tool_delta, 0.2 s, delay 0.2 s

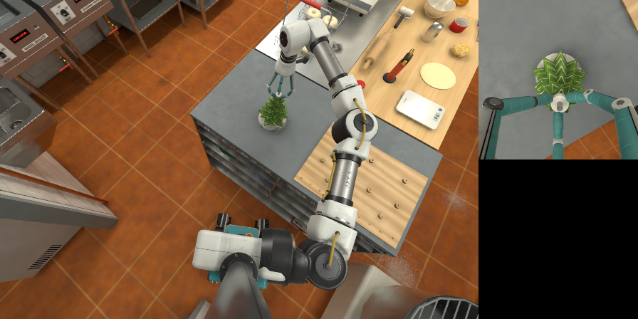R 175 805 628, 0 100 0, -20 0 -98, 21, tips 0 -15 199, 16 10 199, -15 9 200. Base. Camera 1024, 0 93 36, 100 0 0

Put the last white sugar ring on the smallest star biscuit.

R500500502500500500506t500497500i503502500m497501500 B500500500
